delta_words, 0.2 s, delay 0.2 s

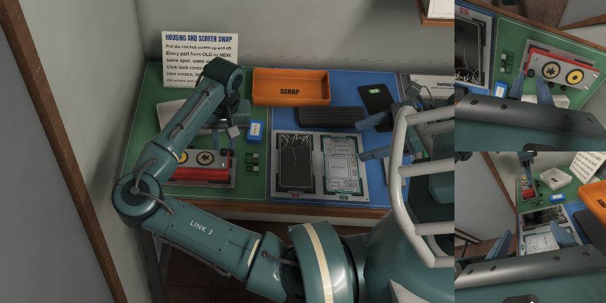R 290 863 734, -86 51 5, 6 0 100, 78. L -10 919 774, 0 100 0, -100 0 0, 25. Base. Camera 1010, 0 77 63, 100 0 0

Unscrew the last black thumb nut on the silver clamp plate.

R right 0 tipaway 0 L left 1 near 2 cw 8
